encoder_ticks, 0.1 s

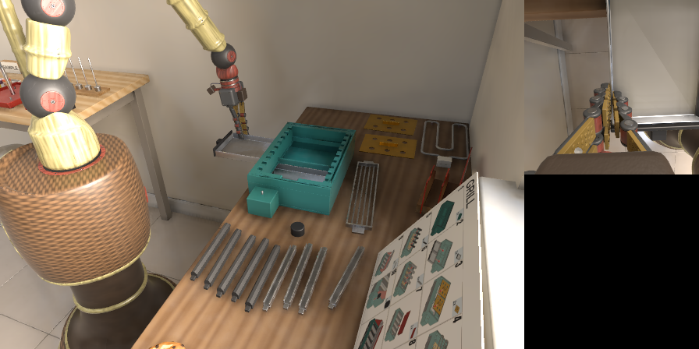R joints -14 19 32 97 -13 28 68, 570 101 820, 9 -9 -99, -68 -73 0, 2. Torso joints 178. Base. Camera 240 -1095 1458, 26 79 -55, 93 -35 -6
1893,2262,2416,3156,1895,2364,2827,2,178,0,0,2048

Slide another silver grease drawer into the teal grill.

1901,2269,2413,3146,1892,2370,2820,0,178,0,0,2048
